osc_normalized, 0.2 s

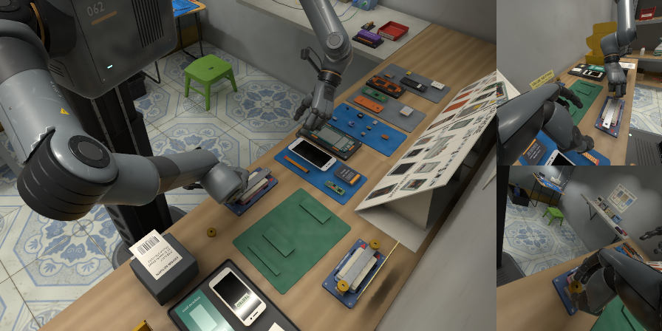R 350 28 58, -1 4 -100, -30 95 4, 24, tips 15 27 121, 25 65 123, 6 70 124, -14 43 56. L 429 264 186, -37 -28 -88, -61 79 0, 38, tips 17 -9 124, 27 -83 125, 6 -44 75, -13 -40 67. Base. Camera 682 -429 819, -35 57 -75, 84 54 2

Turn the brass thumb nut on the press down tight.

[0.000, -0.002, 0.001, 0.000, -0.008, 0.204, 0.81, 0.003, 0.009, -0.001, 0.000, 0.000, 0.000, 0.000, 0.000, 0.000, 0.000, 0.000, 0.000, 0.000, 0.000, 0.000, 0.000, 0.000, 0.000, 0.21, 0.000, 0.000, 0.000, 0.000, 0.000, 0.000, 0.000, 0.000, 0.000, 0.000, 0.000, 0.000, 0.000, 0.000, 0.000]
